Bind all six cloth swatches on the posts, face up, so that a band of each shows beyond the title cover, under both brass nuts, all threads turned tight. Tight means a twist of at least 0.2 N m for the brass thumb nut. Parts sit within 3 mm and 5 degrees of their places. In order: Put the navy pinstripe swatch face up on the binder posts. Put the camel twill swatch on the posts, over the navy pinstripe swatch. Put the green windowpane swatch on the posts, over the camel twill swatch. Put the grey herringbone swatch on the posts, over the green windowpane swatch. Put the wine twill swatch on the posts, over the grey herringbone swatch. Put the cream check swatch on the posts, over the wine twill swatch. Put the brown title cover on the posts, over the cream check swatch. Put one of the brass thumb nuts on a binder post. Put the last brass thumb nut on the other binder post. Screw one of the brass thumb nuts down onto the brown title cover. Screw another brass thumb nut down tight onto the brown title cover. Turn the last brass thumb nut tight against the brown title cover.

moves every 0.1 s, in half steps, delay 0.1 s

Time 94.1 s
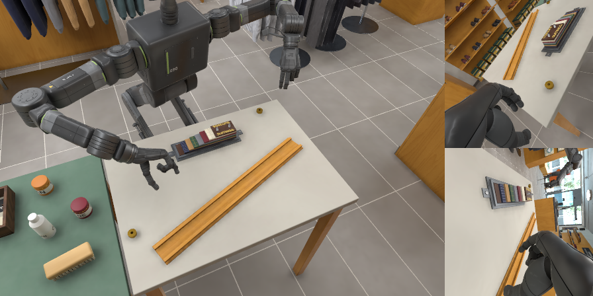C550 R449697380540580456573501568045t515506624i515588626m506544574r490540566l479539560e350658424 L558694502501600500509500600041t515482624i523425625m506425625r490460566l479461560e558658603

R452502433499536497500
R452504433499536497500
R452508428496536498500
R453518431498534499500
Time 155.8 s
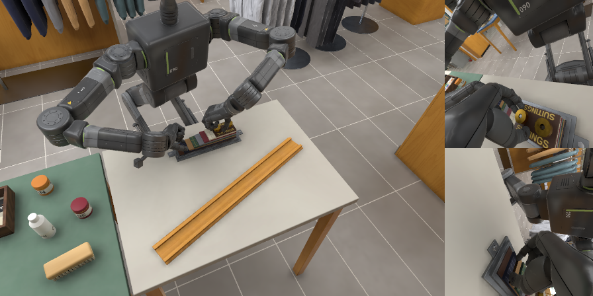C550 R459712431557578525460500592012t514528624i515567625m506543573r490541565l479540559e371666411 L492702444500600500595500469031t515477624i524431625m506431625r490460566l478461559e551649500

L496498505t500495500i500505500m500505500
L497500503500498500500t500495500i500502500m500499500
Lt500499500i500501500m500501500
L501500503500508500500t501488497i499507498m500507498r500500499l501500499
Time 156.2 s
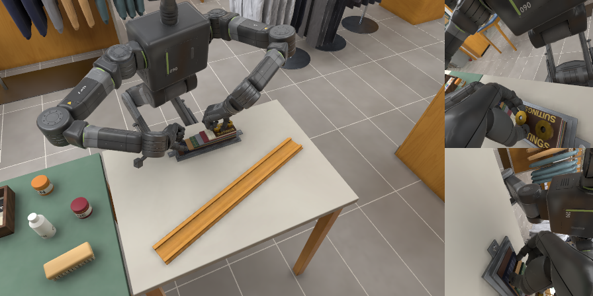C550 R459712431557578525460500592012t514528624i515567625m506543573r490541565l479540559e371666411 L491702445500600500595500470023t515473625i524436626m506435625r490460566l478461559e551647500

L501500503500546500500t502477492i498513496m499513495r500500497l501500497
L499500502500588500500t503470488i497516494m499515493e439514442
L499500502500612500500r500500497
L500498504500620500500t499471489i498518494r500500497l501499498e418502438
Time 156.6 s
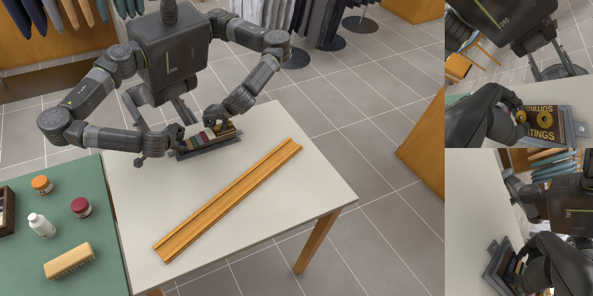C550 R459712431557578525460500592012t514528624i515568625m506543573r490541565l479540559e371666411 L491702444500600500569500428017t519470624i522436625m505441624r490460563l479461556e541650491

L502500505500620500500m500510496l501499498
L505498504500612500500t494472488i499518494m500507497r500500497l500499498e434488462
L507498505501574498500t489474490i498516495m501505498r500500497l500500498
Lt485478491i498515495m501502498l500500498
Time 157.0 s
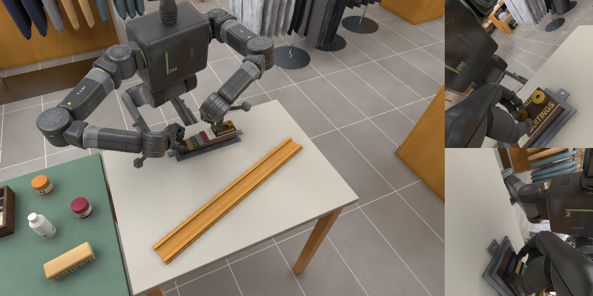C550 R459712431557578525460500592012t514528624i515567625m506543573r490541565l479540559e371666411 L490702444499600501506501400013t527468623i524436626m505444623r490460559l479460554e528649483

Lt483481493i498514496m501501499r500499498l500499498
Lt483483493i499512496m501500499r500499498l500499498
Lt484485494m501499500
Lt485485495i499511497r500499499
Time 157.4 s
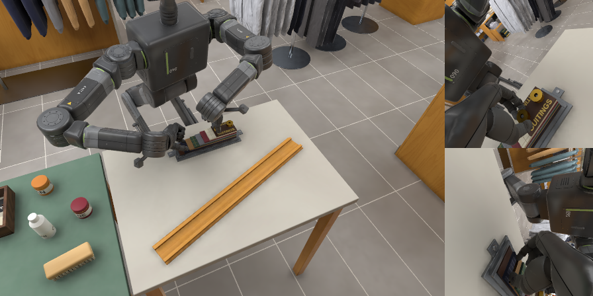C550 R460712432557578525460500592012t514528624i515568626m506543573r490541565l479540559e371666411 L490702444500600501504501400015t523469624i524436626m505443624r490459557l478459552e528648483

L505498504t494492498i499506499
Lt501500500i499500500m500501500r500500501l500500501
Lt501500500i499499500m500499500
Lt500501500i500498500m500498500
Lt499501500i500498500m500497500
Lt499502500i500497500m500496500
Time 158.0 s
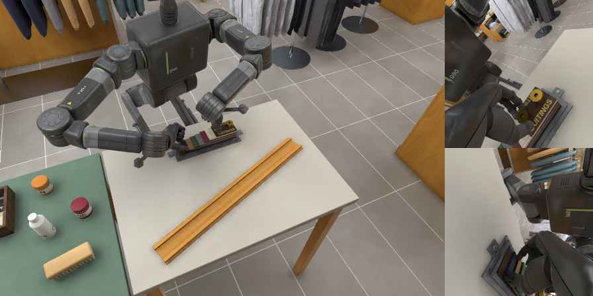C550 R460712432557578525460500592012t514528624i515568626m506543573r490541565l479540559e371666411 L490702445500600501503501400019t525472624i524434626m504442623r490459558l478459552e528648483

Lt495508500i500491500m501486501r500500502l500500502
Lt492509500i500491499m501485501
Lt493505500i500492499m502488501r500501506l501502504
Lt495501500i500499500m501496501l500501503
